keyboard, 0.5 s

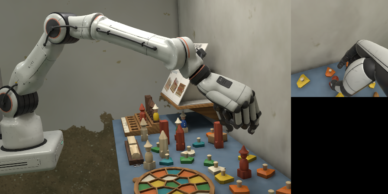R 260 277 973, 20 93 31, 83 1 -55, 24, tips 22 35 176, 22 99 178, 9 62 105, -14 57 94, -30 56 84. Base. Camera 433, -1 17 99, 100 8 0

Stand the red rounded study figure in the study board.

> d3 f16 s7 q1 x1
